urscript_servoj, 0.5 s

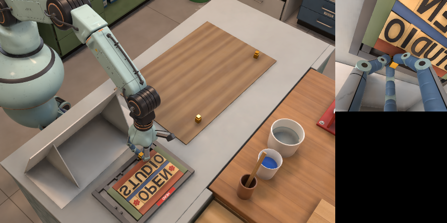R joints 95 61 62 3 57 89, -106 -652 35, -9 0 -100, -99 10 9, 9, tips 0 -10 149, 13 6 146, -13 5 146. Torso joints 279. Base. Camera -592 -1112 1116, 50 36 -79, 60 -80 1
servoj([1.6586, 1.0648, 1.0831, 0.0493, 0.9986, 1.5534])
rq_move(238)
set_thumb([0.000, -0.010, 0.149])
set_index([0.013, 0.006, 0.146])
set_middle([-0.013, 0.005, 0.146])
set_torso([0.279])
set_base([0.000, 0.000, 0.0000])

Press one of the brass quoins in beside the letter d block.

servoj([1.6587, 1.0642, 1.0839, 0.0559, 1.0027, 1.5487])
rq_move(255)
set_thumb([0.000, -0.005, 0.143])
set_index([0.008, 0.005, 0.146])
set_middle([-0.008, 0.007, 0.145])
set_base([0.000, 0.000, 0.0006])
